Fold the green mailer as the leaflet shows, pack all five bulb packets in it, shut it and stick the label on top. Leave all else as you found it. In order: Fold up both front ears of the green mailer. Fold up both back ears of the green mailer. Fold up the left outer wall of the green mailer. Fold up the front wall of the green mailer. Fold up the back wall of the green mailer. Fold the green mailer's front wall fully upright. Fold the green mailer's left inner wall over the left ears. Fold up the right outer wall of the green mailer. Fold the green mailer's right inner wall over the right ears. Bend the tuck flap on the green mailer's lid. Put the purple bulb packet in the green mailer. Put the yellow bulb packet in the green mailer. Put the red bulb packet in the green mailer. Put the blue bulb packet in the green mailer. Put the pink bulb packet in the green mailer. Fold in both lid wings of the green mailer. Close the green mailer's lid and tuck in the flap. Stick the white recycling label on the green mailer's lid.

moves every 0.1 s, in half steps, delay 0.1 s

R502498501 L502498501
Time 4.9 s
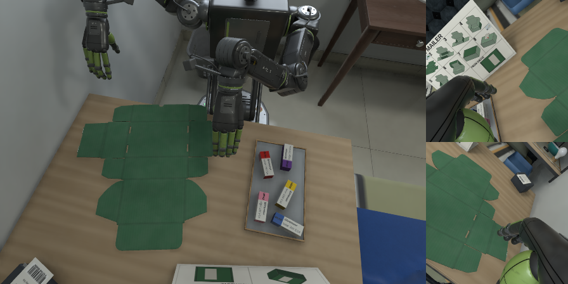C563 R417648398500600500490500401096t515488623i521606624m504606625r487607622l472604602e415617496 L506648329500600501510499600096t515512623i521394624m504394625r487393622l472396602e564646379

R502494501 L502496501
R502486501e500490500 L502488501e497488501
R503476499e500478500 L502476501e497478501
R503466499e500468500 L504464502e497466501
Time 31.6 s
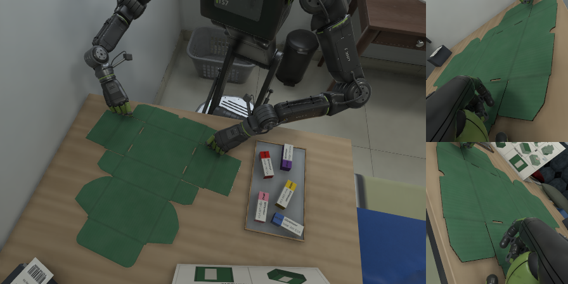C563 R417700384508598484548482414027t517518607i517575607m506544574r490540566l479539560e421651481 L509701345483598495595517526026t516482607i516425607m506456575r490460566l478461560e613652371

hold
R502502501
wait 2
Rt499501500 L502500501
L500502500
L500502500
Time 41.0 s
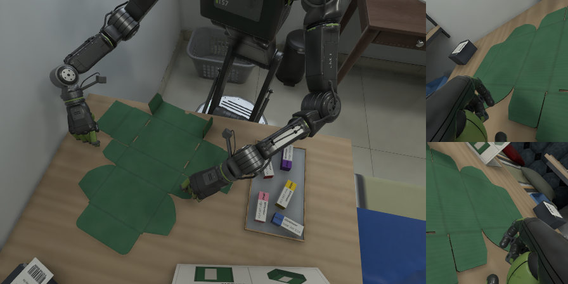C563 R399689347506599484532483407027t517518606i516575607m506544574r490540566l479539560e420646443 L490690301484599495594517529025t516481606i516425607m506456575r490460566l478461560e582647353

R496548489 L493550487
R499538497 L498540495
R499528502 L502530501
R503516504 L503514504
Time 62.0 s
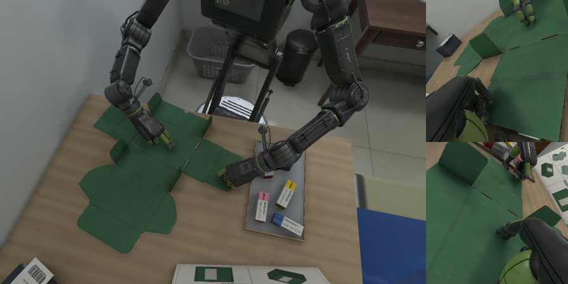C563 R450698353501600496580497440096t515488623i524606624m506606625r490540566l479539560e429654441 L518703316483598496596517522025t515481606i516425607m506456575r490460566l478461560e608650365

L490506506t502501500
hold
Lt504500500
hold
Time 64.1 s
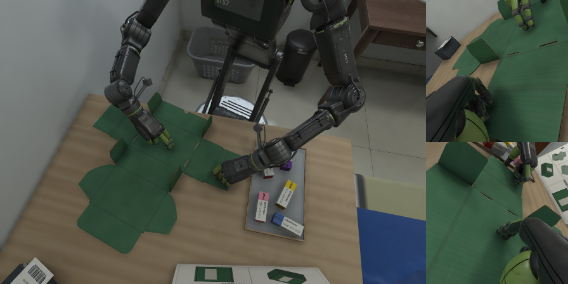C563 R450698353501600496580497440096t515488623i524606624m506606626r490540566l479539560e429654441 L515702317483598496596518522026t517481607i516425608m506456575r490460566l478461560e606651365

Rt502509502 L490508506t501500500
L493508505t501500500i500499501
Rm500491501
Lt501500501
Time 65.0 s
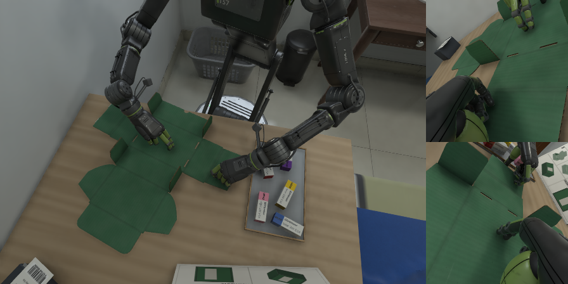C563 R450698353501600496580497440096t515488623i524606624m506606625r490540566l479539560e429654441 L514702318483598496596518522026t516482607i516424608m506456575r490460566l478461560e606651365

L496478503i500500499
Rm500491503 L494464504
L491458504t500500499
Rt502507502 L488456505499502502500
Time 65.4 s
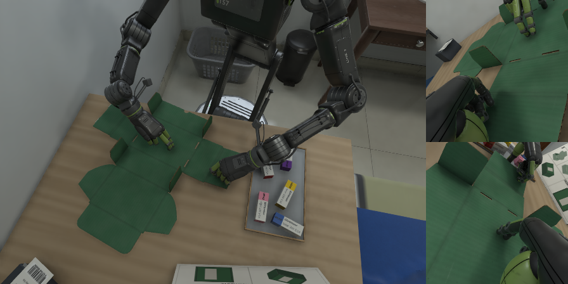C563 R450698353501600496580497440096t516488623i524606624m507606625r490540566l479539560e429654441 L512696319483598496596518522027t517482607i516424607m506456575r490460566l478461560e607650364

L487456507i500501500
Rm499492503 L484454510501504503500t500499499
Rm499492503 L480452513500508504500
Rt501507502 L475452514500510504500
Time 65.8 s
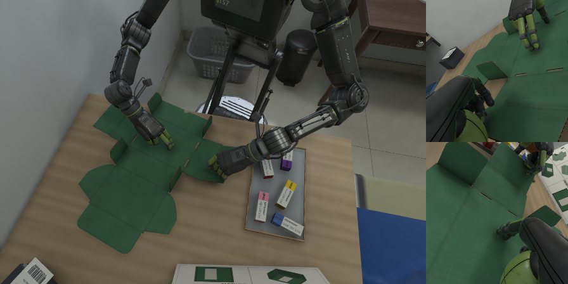C563 R450698353502600496580496440096t515487623i524606624m507606625r490540566l479539560e429654441 L510688320481598496596519519026t516482606i516425607m506456575r490460566l478461560e607648362

L470452516499512502500
Rt501506501 L462452522500512500500t501500500
L456454525500512500500
Rm499493502 L450456529500514500500
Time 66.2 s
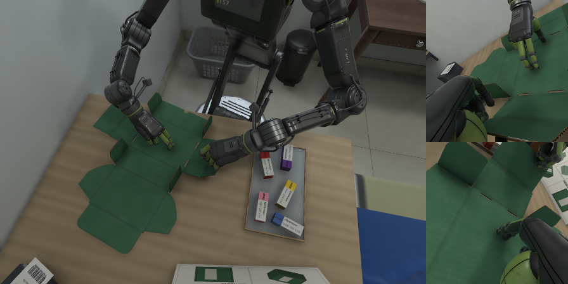C563 R450698353502600496580496440096t515487622i524606624m506606626r490540566l479539560e429654441 L503678324479598498597521511026t517481606i516425607m506456575r490460566l478461560e603647359

Rt501505501 L446460531500516500500t500499500
L443466534500516500500t499500500
L441472533500514500500
Rt501504500 L438480534501514498500
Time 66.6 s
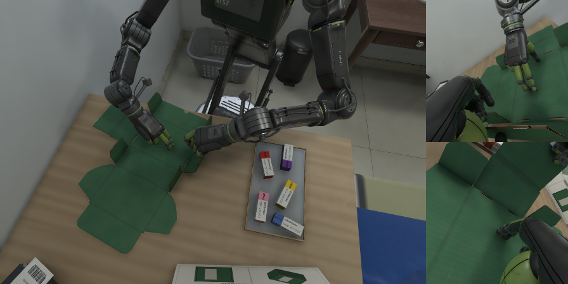C563 R450698353501600496580497440096t515488623i524606624m506606626r490540566l479539560e429654441 L490669332479598500598521499026t515482606i516425607m506456575r490460566l478461560e591646354

L441486533500514500500t501500500
L445494531500512500500
L451498527502510501500
Rt501505501m499492501 L470500516502506501500t502499500
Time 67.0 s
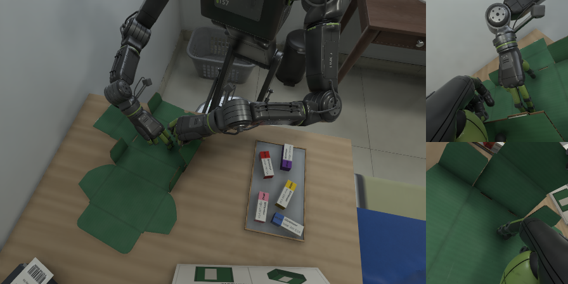C563 R450698353501600496580497440096t515488622i524606624m506607626r490540566l479539560e429654441 L479667338479598502597521490026t515482606i516425607m506456575r490460566l478461560e582646352

Lm500501499
Lm500501498
Rt501506502m500492502
hold
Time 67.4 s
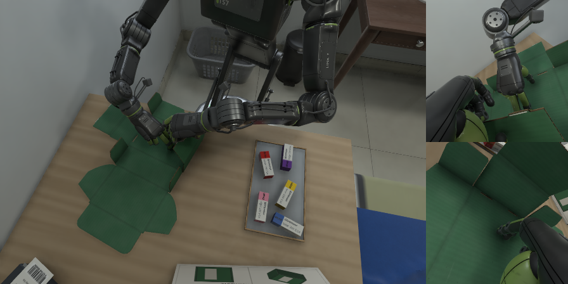C563 R450698353501600497580497440096t515487622i524606624m506607624r490540566l479539560e429654441 L477667339479598503597521488026t516482607i516425607m506456574r490460566l478461560e578646352

Rt501506502 L500502500500500500500
Lt502499499
Rt501505501m500493503 Lm500501500
hold
Lt502499500
hold
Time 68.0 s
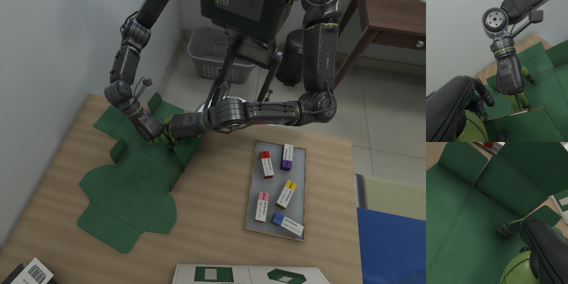C563 R450698353501600496580497440096t515488622i524606624m507607625r490540566l479539560e429654441 L477667339479598502597521488026t517481606i516425607m506456574r490460566l478461560e578646352

L504500500m500501500
Rt501505501m499492503 L518484500500498500500t501499500
L534466499500496500500m500501501
L540456500m500500501
L542460505500498500500t499500500m500499500
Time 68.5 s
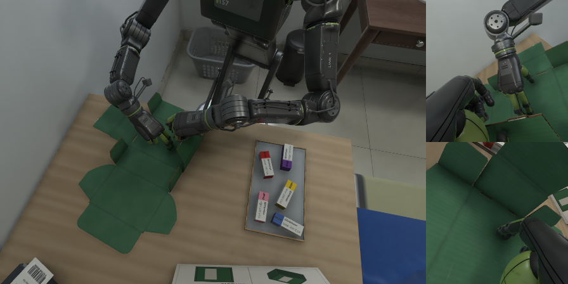C563 R450698353501600496580497440096t515488622i524606624m507607625r490540566l479539560e429654441 L480663339479598502597521489025t518481606i516425607m506457574r490460566l478461560e581645351

Rm499492502 L542476528499504497500m500499500
L541494552501510494500
Rt500505501 L541510570500516491500t499501500
L539518575499518488500
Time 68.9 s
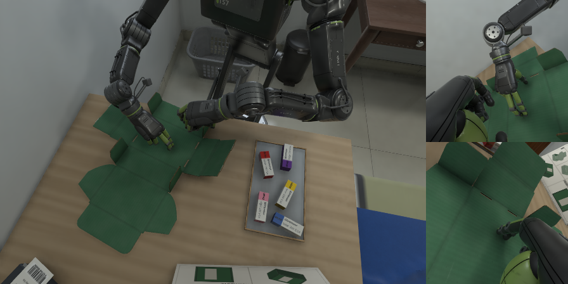C563 R450698353501600496580497440096t515488622i524606624m506606626r490540566l479539560e429654441 L489658345481598502597519487025t517481606i516425607m506457574r490460566l478461560e589643351

L523512549499514493500
L507504517
hold
hold
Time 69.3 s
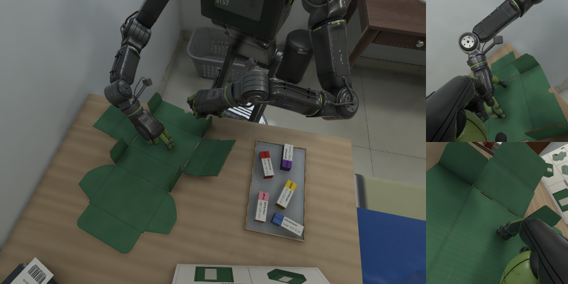C563 R450698353501600496580497440096t515488622i524606624m506606626r490540566l479539560e429654441 L495661355486599503596514477026t516482606i516425607m506457574r490460566l478461560e593644353

hold
hold
Rm500492501
hold
Lt500501502i500497504m500500502
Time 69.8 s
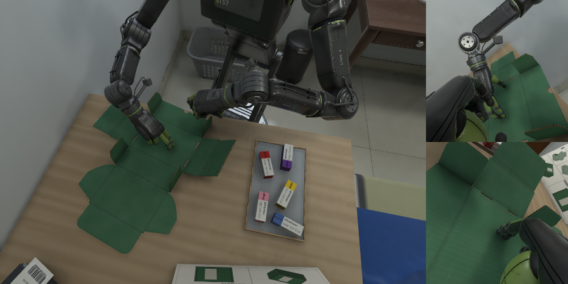C563 R450698353501600497580497440096t515487622i524606624m506606625r490540566l479539560e429654441 L495661355486599503596514477026t516482606i516425607m506457574r490460566l478461560e593643353

Lt501507511i501489513m499497518
Lt502517517i503478517m499479540
Lt498526514i507474512m499456547
Rm500492503 Lt499522506i505485504m501446532
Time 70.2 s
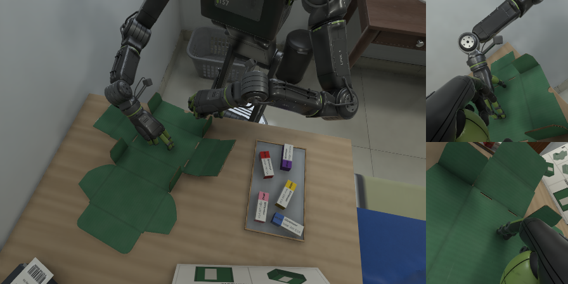C563 R450698353501600497580497440096t515487622i524606624m506606624r490540566l479539560e429654441 L495661355486599503596514478063t517498623i519402625m505439614r490460566l478461560e593643353

Lt498514500i504495500m501458512
Rt501505501 Li502498500m501476501
hold
hold
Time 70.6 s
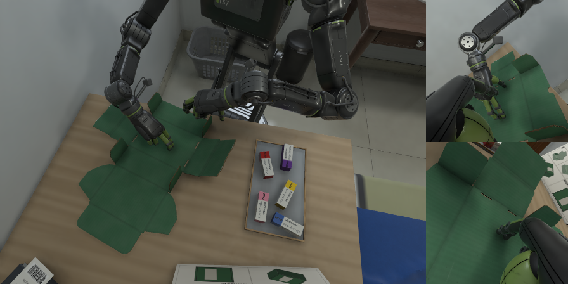C563 R450698353501600496580497440096t515487622i524606624m506606625r490540566l479539560e429654441 L495661355486599503596514477096t515512623i523396625m506395626r490460566l478461560e593643353

L505514516490510497500t500489501i500507500m500509499
L512528535479520494500i500514501m500511499
L514534543474524494500t500486501i500515501m500511500
L514536540476522495500t500488500i500513500m500512500
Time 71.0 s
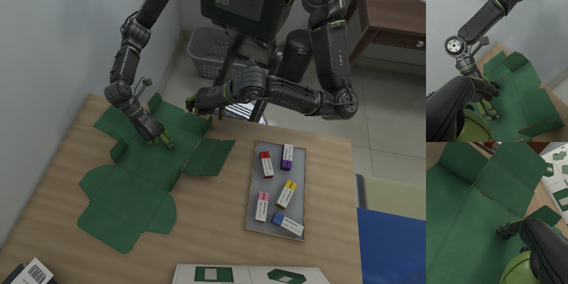C563 R450698353501600496580497440096t515488622i524606624m506607625r490540566l479539560e429654441 L497664360489599494594509467082t516502624i523405625m506404625r490460566l478461560e593644353

Rt501505501 L513546533479520494500t500487500i500513500m500512500
L509558527484514496500t499487500i500511500m500512500
L505572516492508498500t500495500i500505500m500506500
L502580505t500497500i500503500m500505500
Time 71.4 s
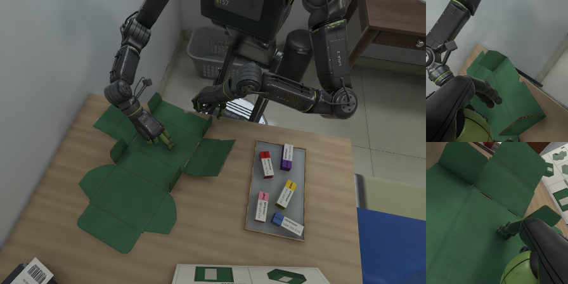C563 R450698353501600496580497440096t515488622i524606624m506607625r490540566l479539560e429654441 L499675366490598482589501455053t515487624i523420625m506418625r490460566l478461560e595647356

L500572500t500502500i500501500m500501500
L500556500t500495500i500503500m500503500r500500499l501500499
L498530499t500498500i500501500r499500500
Lt500493499i500503499m500504499r500500499
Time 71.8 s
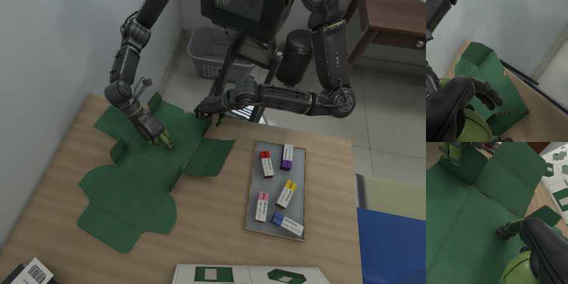C563 R450698353501600496580497440096t515488622i524606624m506607625r490540566l479539560e429654441 L499690366491598482589500454047t515484625i523423625m506421625r490460566l479461559e598652361

L500500500t499500500i500499500m500501500r500500501
Lt500496500i500504500m500505500
Lt500496500
Li500504500m500505500
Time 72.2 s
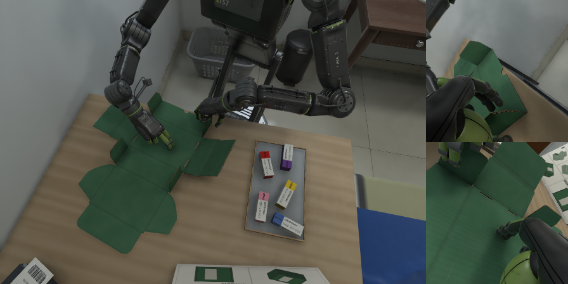C563 R450698353501600496580497440096t515488622i524606624m506607625r490540566l479539560e429654441 L499690366490598482589500454042t515482624i523425625m506425625r490460566l479461559e598652361

Lt500496500i500504500m500505500
Lt500496500i500504500m500505500
Li500504500m500505500
Lt500496500i500504500m501505500
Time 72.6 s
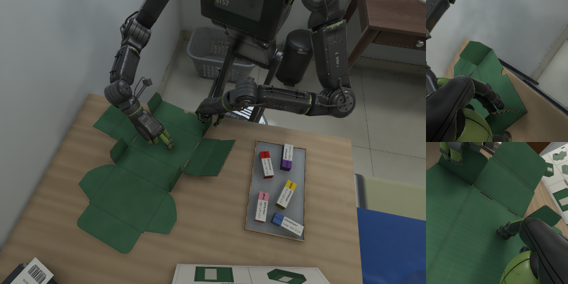C563 R450698353501600496580497440096t515488622i524606624m506607625r490540566l479539560e429654441 L499690366490598482589500454030t515476624i523431625m506432625r490460566l479461559e598652361

Rm499491503 Lt500496500i500504500m501505500
Lt500496500i500504500m500505500
Lt500496500i500504500m500505500
Lt500496500i500504500m500505500
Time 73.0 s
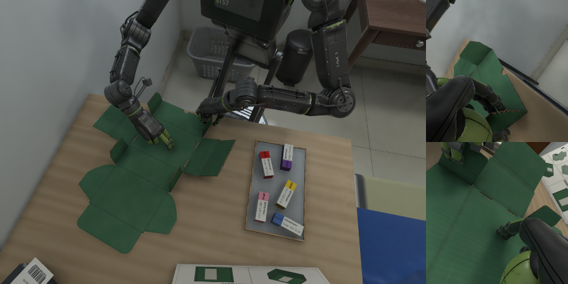C563 R450698353501600496580497440096t515488622i524606624m506607626r490540566l479539560e429654441 L499690366490598482589500454021t515472624i523435625m506437625r490460566l479461559e598652361

Lt500496500i500504500m500505500
Rm500491502 Lt500496500i500504500m500505500
Lt500496500i500504500m500505500
Lt499496500i500504500m500505500
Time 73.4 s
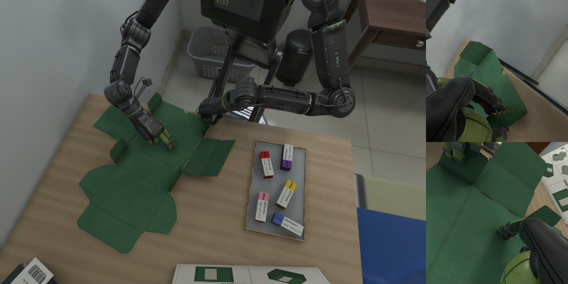C563 R450698353501600496580497440096t515488622i524606624m506606626r490540566l479539560e429654441 L499690366490598482589500454011t516467624i523440625m506443625r490460566l479461559e598652361

Lt499496500i500505500m500505500
Lt500496500i500505500m500504500
Lt500495500i500505500
Lt501500500i500505500m500501500
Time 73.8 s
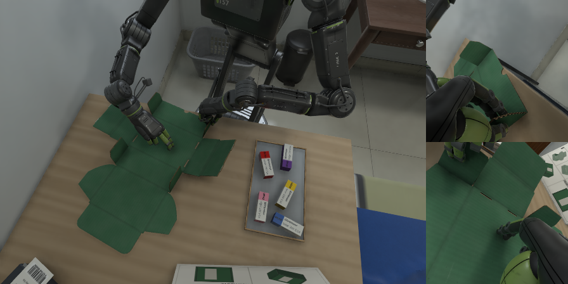C563 R450698353501600496580497440096t515488622i524606624m506606625r490540566l479539560e429654441 L499690366490598482589500454002t515464625i524445625m507448626r490460566l479461559e598652361

Lt501493498i499502499m499504498r500500499
Lt501486494i499505497m499508495r500500497l500500498
Lt502479491i498507496m499510494
Rt500505501 Lt502481492r500500497l501500497
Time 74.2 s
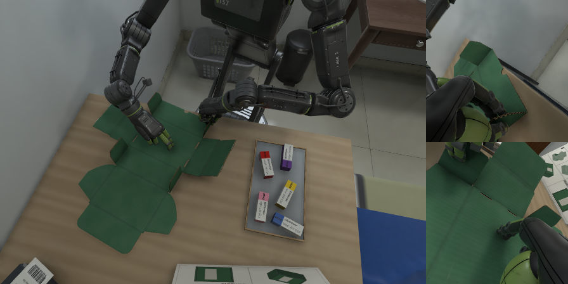C563 R450698353501600496580497440096t515488622i524606624m506606625r490540566l479539560e429654441 L499690366490598482589500454000t515462624i523448625m506449625r490460564l479461558e598652361

Lm499510495r500500497
L493494496503500499500m498511495r500500497l501499497
L482486491506500496500r500500497
L476480481510500494500
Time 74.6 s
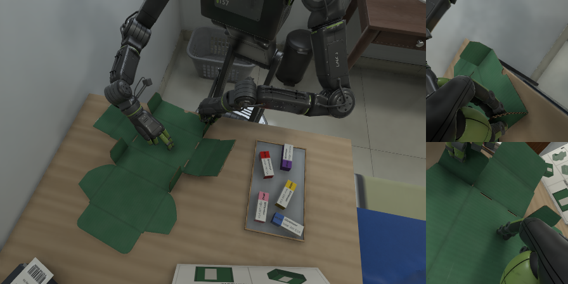C563 R450698353501600496580497440096t515488622i524606624m506606625r490540566l479539560e429654441 L498689366491598484589500454000t515461624i523448625m505448626r490460561l479460555e596651360

L476478472513500493500t502482493r500499497l500500498
Rm500492501 L478480464513498493500
L477482457514498494500m501512493r500499497l500500498
L478486455514500494500t500483493l500499498
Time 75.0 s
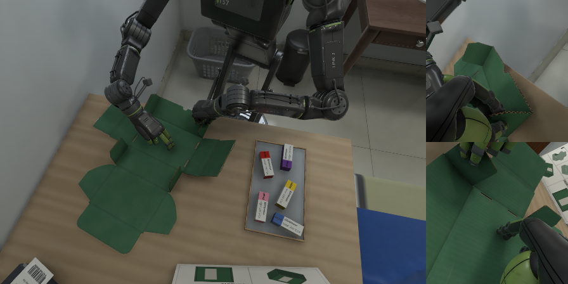C563 R450698353501600496580497439096t515488622i524606624m506606625r490540566l479539560e429654441 L495686362497600493589500454000t516461624i523448624m504448626r490459558l479460553e590650357

Rt501505501m501492502 L477490457512500495500
L478496455512498495500t498483493m500513492r499499499
Rt502505501 L480502454513498493500
L482508455513498493500
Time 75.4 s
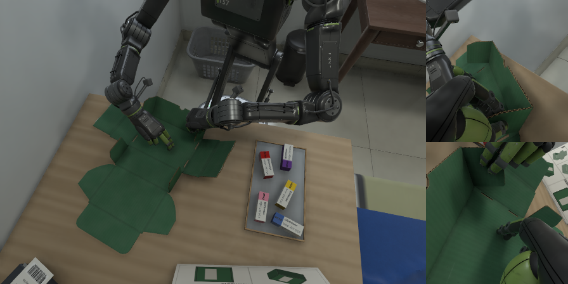C563 R450698353501600497579497439096t514488622i524606624m505606625r490540566l479539560e429654441 L491684354501600504589501454000t516461624i523448624m503448626r490459557l479459551e583647354

Rm502492502 L486514457513498493500i499505498m503513492r500498499l500499500
Rm502491502 L486518460512500495500
Rm502491503 L486522462512500495500
L486522469510498494500t496483493m497510494
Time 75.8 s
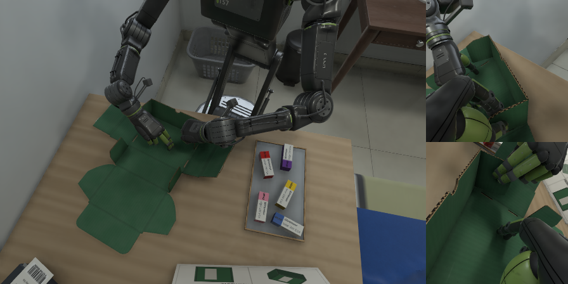C563 R450698353501600497579497439096t515488622i524606624m506607625r490540566l479539560e429654441 L488687347506599514589501454000t517461624i523448624m509449625r490457556l478458551e575646352

L490516479507498495500
L495510488
hold
hold
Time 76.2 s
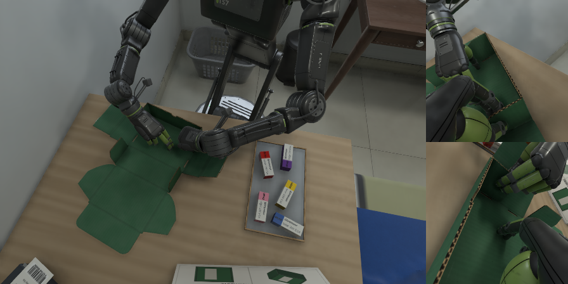C563 R450698353501600496579497439096t516488622i524606624m506607625r490540566l479539560e429654441 L487689344509598519589501455000t516461623i523448624m508448626r490457556l478458551e570645351

L500502496
hold
Lm497512494
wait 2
Lm501513492
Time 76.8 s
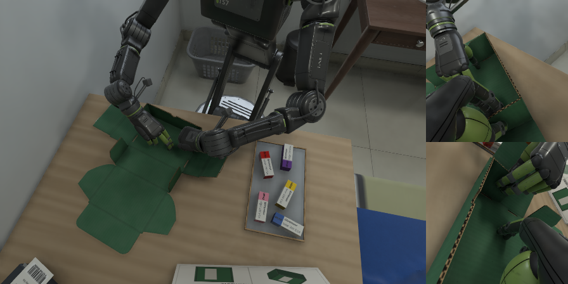C563 R450698353501600496579497439096t516488622i524606624m506607625r490540566l479539560e429654441 L487689344509598519589501455000t515461623i523448624m504449626r490457556l478458551e570645351

Rt500505501
hold
hold
L500500500500500500500t497482493m503513492
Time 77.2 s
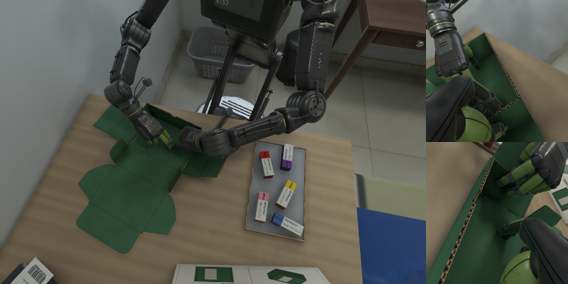C563 R450698353501600496579497439096t515488622i524606624m506607625r490540566l479539560e429654441 L487689344509598519589501454000t515461624i523448624m501450625r490457556l478458551e570645352

hold
hold
Lt496482493m498510494
L500500500500500500500m497509495
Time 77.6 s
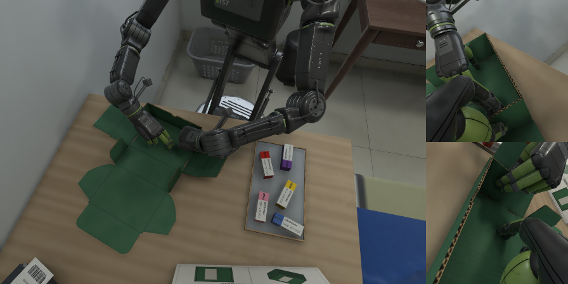C563 R450698353501600496579497439096t515488622i524606624m506607625r490540566l479539560e429654441 L487689344509598519589501454000t515462624i523448624m508450625r490457556l478458551e570645352

hold
Li499505498m500512493
hold
Lt497485494i499504498m499510494
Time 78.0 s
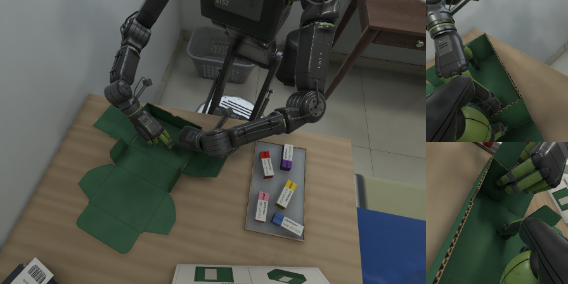C563 R450698353501600496579497439096t515488622i524606624m506607625r490540566l479539560e429654441 L487689344509598519589501454000t515462624i523448624m508449625r490457556l478458551e570645352

Rm500491502 Lt498494498i500502499m497504498
Lt499500500i500499500m498499500
Lt500503500i500497500m500497500
Rt500505501 Lt500504500i500495500m500495500
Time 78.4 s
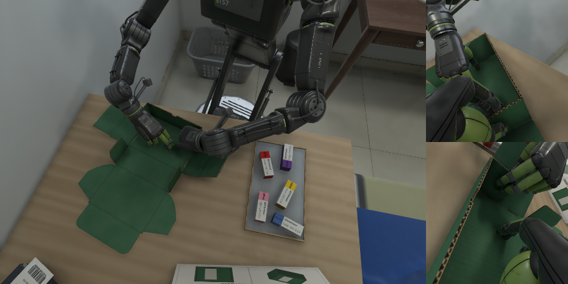C563 R450698353501600496579497439096t515488622i524606624m506606625r490540566l479539560e429654441 L487689344509598519589501454000t515463624i523447624m506448625r490457556l478458551e570645352

Lt500514500i500485501m500482500r500502504l501502502
Lt500521500i500478501m499477500l501502503
Lt500517500i500481501m500480500r500502507l501502506
Rm501491502
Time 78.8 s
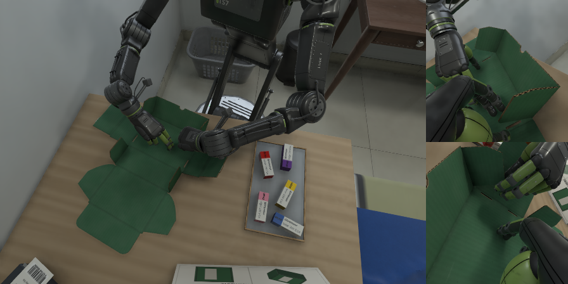C563 R450698353501600496579497439096t515488622i524606624m506606625r490540566l479539560e429654441 L487689344509598519589501454040t515482624i523426625m506426625r490459560l479460554e570645352

hold
Lr500500502l500500502
L500498500r500500502l500500502
L500496500t500501500i500498500m500499500r500500502
Rt499505501 L502480501492500503500
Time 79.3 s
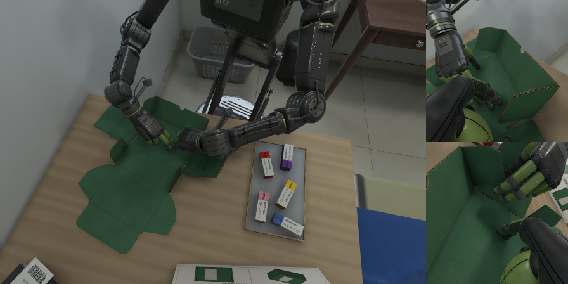C563 R450698353501600497579497439096t515488622i524606624m506606625r490540566l479539560e429654441 L487689344509598519589501454047t515485624i523423625m506422625r490459564l479461558e570645352

L503458504486500506500t500502500i500497500m500498500l500500501
L504444504483500507500
L504442506482500509500
L502446501476500513500
